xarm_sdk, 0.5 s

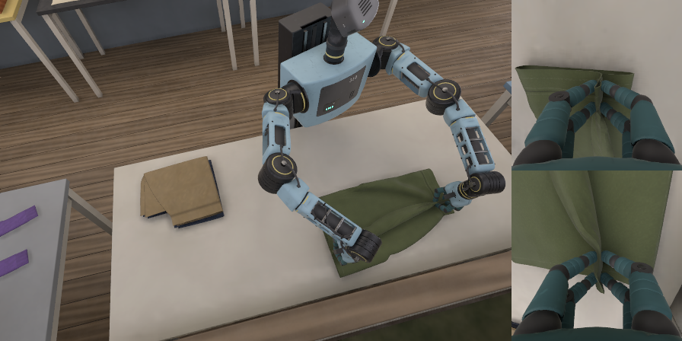R 524 -282 31, -24 9 -97, 91 -32 -26, 1, tips 18 -5 131, 19 12 131, -19 11 131, -19 -5 131. L 581 135 31, -21 7 -97, 92 -32 -22, 1, tips 19 12 130, 19 -5 132, -19 -6 132, -19 11 131. Base. Camera 658 -642 1041, -47 24 -85, 53 85 -6
right.set_servo_cartesian([524.3, -281.9, 31.2, -165.1, -0.1, 70.8])
right.set_gripper_position(9)
right.move_thumb(18.2, -5.1, 130.8)
right.move_index(18.6, 12.3, 130.9)
right.move_middle(-18.6, 11.4, 131.1)
right.move_ring(-18.6, -4.7, 131.3)
left.set_servo_cartesian([580.9, 135.2, 30.5, -167.1, 0.1, 70.8])
left.set_gripper_position(5)
left.move_thumb(18.9, 11.5, 129.7)
left.move_index(18.6, -5.3, 131.8)
left.move_middle(-18.6, -5.9, 131.8)
left.move_ring(-18.6, 10.8, 131.0)
base.move(0.0, 0.0, 0.0)

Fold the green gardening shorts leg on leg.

right.set_servo_cartesian([532.3, -285.5, 29.8, -165.1, -0.1, 70.8])
right.set_gripper_position(0)
right.move_thumb(18.5, 22.8, 111.9)
right.move_index(18.6, -28.4, 101.4)
right.move_middle(-18.6, -29.6, 100.4)
right.move_ring(-18.6, 33.7, 98.6)
left.set_servo_cartesian([583.4, 134.3, 29.7, -167.1, 0.0, 70.8])
left.set_gripper_position(0)
left.move_thumb(18.6, -15.5, 113.8)
left.move_index(18.6, 34.2, 98.4)
left.move_middle(-18.6, 33.3, 98.6)
left.move_ring(-18.6, -29.4, 101.0)
base.move(0.1, -0.1, 0.0)
